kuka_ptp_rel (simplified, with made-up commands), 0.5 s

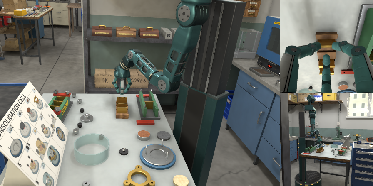R joints 90 7 106 14 -76 159, 104 -396 934, -1 1 -100, -38 93 1, 28, tips 0 -22 153, 20 11 153, -19 11 153. Torso joints 794. Base. Camera 935 611 1538, -63 -65 -42, -74 67 7

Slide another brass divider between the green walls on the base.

PTP_REL {A1 0.40, A2 -0.68, A3 -1.53, A4 0.90, A5 2.47, A6 -0.83}
GRIP(28.4)
